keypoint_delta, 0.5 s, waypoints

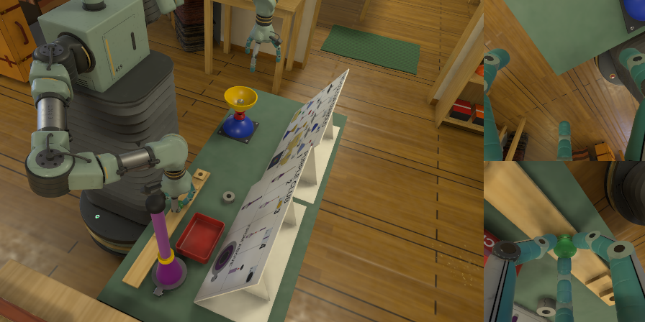R -137 890 624, 0 100 0, 4 0 100, 22, tips 0 -18 146, 17 9 146, -17 10 146. L 118 725 1213, 0 100 0, -38 0 -92, 133, tips 0 75 147, 64 -37 147, -65 -37 146. Base. Camera 915, 5 74 67, 100 -7 0

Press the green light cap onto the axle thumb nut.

R510480514500500517500500487t500511495i486493493m514492492 L500500500500500501500500501t500500500i500500500m500500501 B500500500
